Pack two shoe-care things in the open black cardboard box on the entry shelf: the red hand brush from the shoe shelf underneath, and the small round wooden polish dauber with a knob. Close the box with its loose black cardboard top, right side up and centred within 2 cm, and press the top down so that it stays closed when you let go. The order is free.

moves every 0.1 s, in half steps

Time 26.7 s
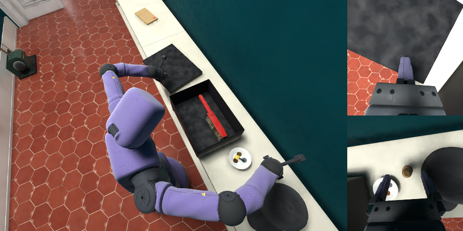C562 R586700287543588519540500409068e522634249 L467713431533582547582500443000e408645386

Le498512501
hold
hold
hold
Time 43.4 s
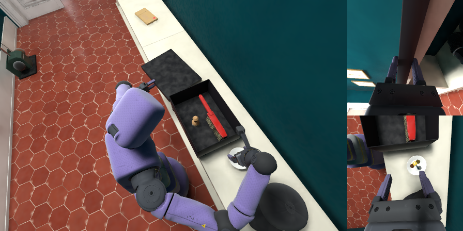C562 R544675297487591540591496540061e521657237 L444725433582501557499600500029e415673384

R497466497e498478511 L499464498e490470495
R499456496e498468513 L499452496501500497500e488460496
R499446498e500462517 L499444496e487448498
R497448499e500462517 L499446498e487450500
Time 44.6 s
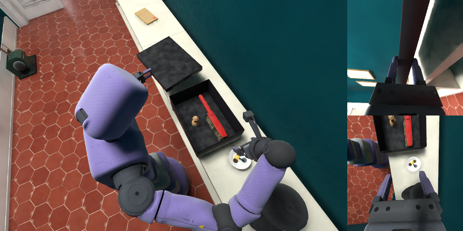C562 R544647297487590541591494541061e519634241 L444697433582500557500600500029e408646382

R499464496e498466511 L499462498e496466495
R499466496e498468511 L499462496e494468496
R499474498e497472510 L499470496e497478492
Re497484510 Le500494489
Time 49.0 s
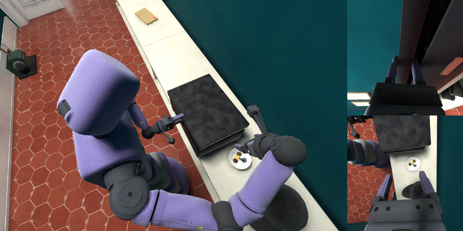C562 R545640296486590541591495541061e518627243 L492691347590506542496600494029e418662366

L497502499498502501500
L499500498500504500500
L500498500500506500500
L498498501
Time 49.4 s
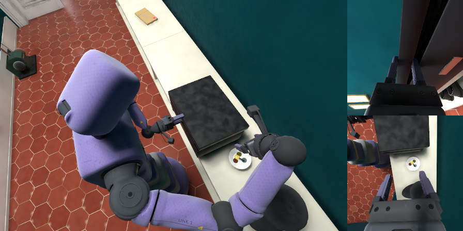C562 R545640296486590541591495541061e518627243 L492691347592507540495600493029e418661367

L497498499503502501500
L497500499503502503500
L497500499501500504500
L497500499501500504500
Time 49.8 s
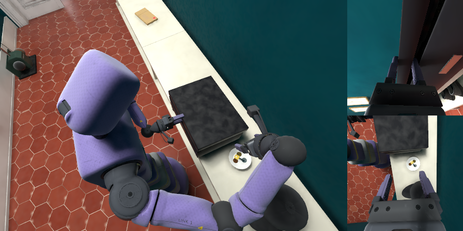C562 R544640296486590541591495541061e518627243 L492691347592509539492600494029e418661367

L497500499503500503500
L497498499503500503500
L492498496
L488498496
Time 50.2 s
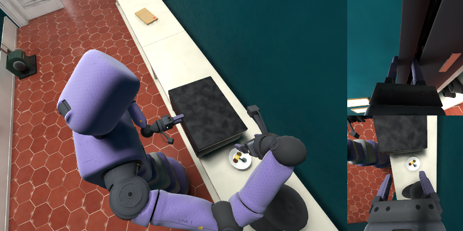C562 R545640296486590541591495541061e518627243 L491691347591512539489599495029e417660368

L488500496500500500500
L490500495
hold
hold
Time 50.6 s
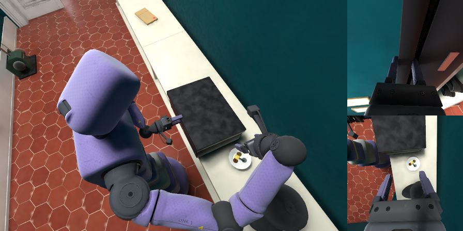C562 R545640296486590541591495541061e518627243 L490692346591511539490599496030e417660367

hold
L496500499499500503510
L496500499499500503508
L496498499500500500500
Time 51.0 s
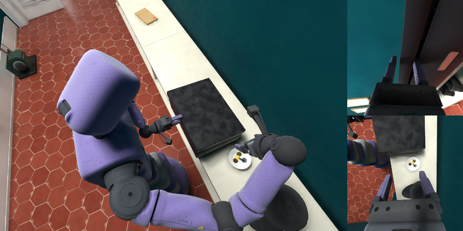C562 R545640296486590541591495541061e518627243 L489692346591512539489599495037e416660368

L497498499
hold
L495498498
L492494496
L490496497
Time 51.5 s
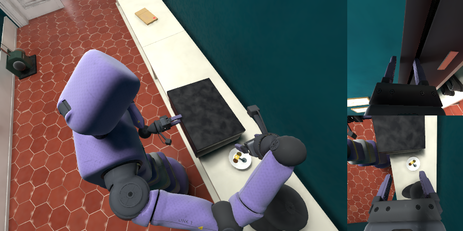C562 R545640296486590541591495541061e518627243 L489691346591512539489599495038e416660368

L490498497
L492498496
L495498498500498500503
L496502499
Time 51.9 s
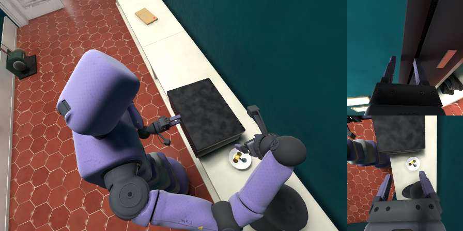C562 R544640296486590541591495541061e518627243 L487691345591512540489599495041e415660367

L497504499501500497506
L497508499502502493500
L497512499504500492508
L497514499506500492500
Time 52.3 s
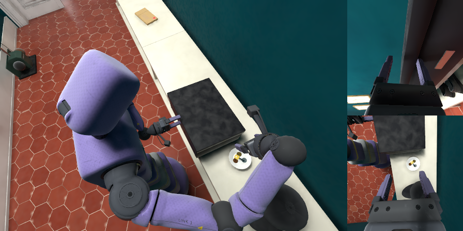C562 R545640296486590541591495541061e518627243 L487693345592507540493600497054e416662366

L496514499505500490506
L496516499503500490500
L496514499504500492504
L497510497504500492500
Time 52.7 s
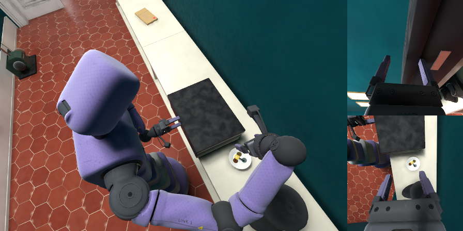C562 R545640296486590541591495541061e518627243 L487696345592500540500600500064e417664363

L495508498502500495500
L483504493
L475496490499500498491
L481472494
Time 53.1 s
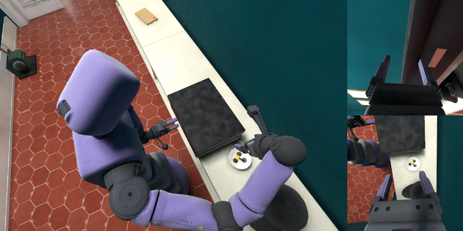C562 R544640296486590541591495541061e518627243 L483696343592497539502600501064e416665362

L494448500496500499473e495480527
L507444513479500501500
L519454525463500502474
L533468529455498505500
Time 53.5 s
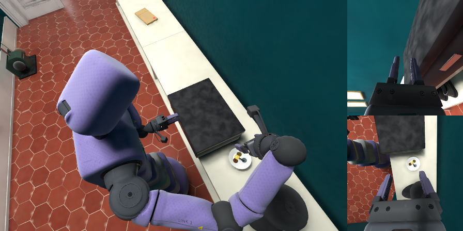C562 R545640296486590541591495541061e518627243 L486686347592507539500598481024e414659369

L545484527455494509488
L551494525458492513500
L552500520460490514494
L548502517463488515500
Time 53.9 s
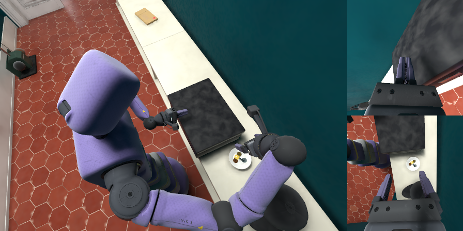C562 R545640296486590541591495541061e518627243 L498685352587529540494587451002e419656372

L546502516463488515495
L543502515465488516500
L542504511466488518500
L539506510467488520500
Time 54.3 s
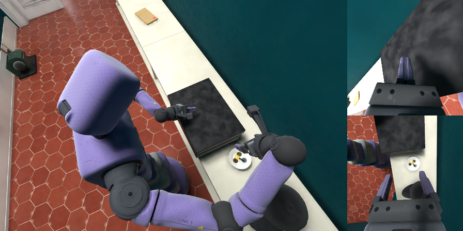C562 R545640296487590541591495541061e518627243 L508687355578550537490570429000e427656373

L537506508467488522500
L532510508469486526500
L529514505469486528500
L524514502473488524500
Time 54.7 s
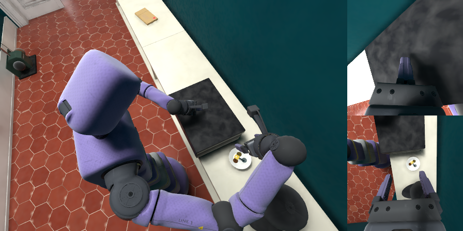C562 R545640296487590541591495541061e518627243 L515689357565569532487551415000e437656373

L517512500477490519500
L508508499487494511500
hold
hold
hold
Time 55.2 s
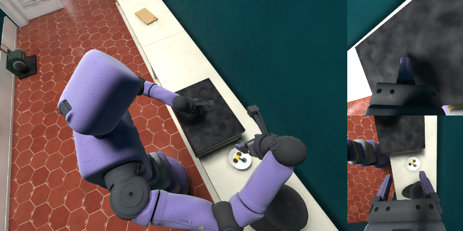C562 R545640296486590541591495541061e518627243 L518691357557578526487540410000e441655372

hold
L496500501
L494500502
L496498501
hold
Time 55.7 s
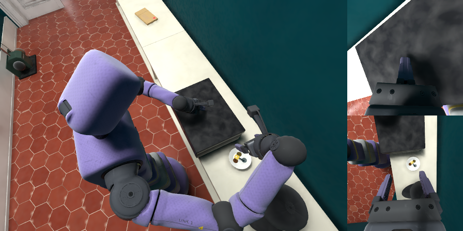C562 R545640296486590541591495541061e518627243 L517691358557578527487541410000e441655372

hold
hold
L497512499
L497524499
L497520499
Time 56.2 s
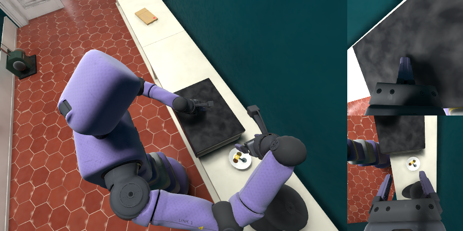C562 R545640296486590541591495541061e518627243 L517694357557578526487540410000e441656371

L496514501
L498510501
L498508501
L498510501
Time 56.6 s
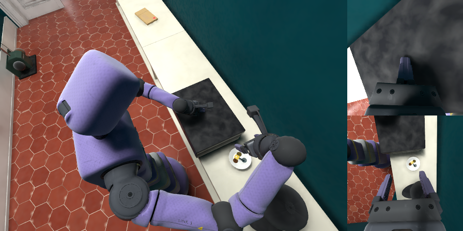C562 R544640296487590541591495541061e518627243 L517696357557578527487541410000e440656371

hold
hold
L493486498499500503510
L488460496499500503529
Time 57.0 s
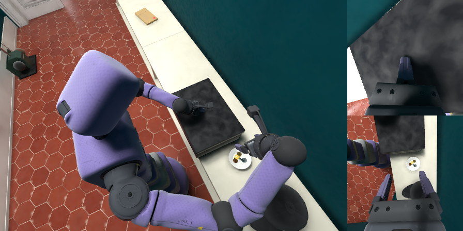C562 R545640296486590541591496541061e518627243 L517695357557578526486540410000e440656371

L475434490
L460424482500500500540
L455422480500500500540
L455426482500500500540
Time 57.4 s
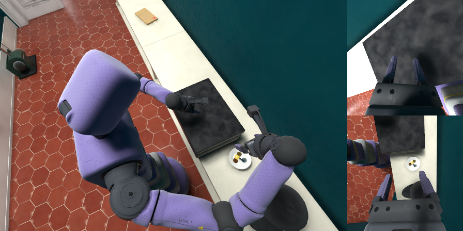C562 R544640296486590541591495541061e518627243 L510680354557578526486540409042e439652375

L462438483
L472454486
L483474493
hold
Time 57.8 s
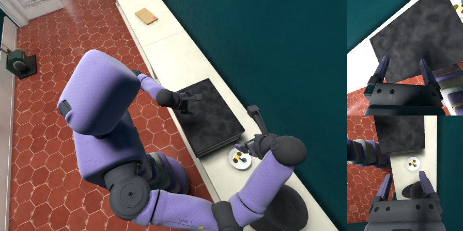C562 R545640296486590541591495541061e518627243 L504670351557578526486540409068e439649377

hold
hold
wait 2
L499496498
hold
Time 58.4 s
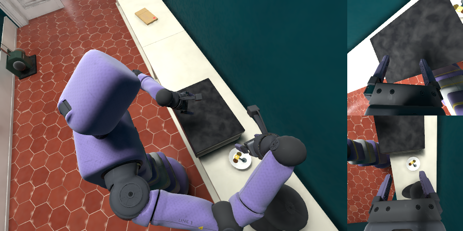C562 R545640296486590541591495541061e518627243 L504669351557578526486540409068e440649377

L499498498
hold
hold
hold
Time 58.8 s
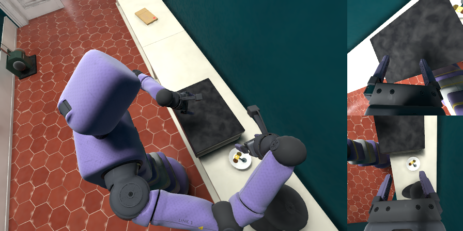C562 R545640296486590541591495541061e518627243 L504669351557578526486540409068e440649377

hold
hold
hold
hold
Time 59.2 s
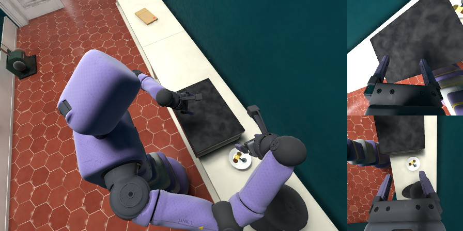C562 R545640296486590541591495541061e518627243 L504669351557578526486540409068e440649377

done
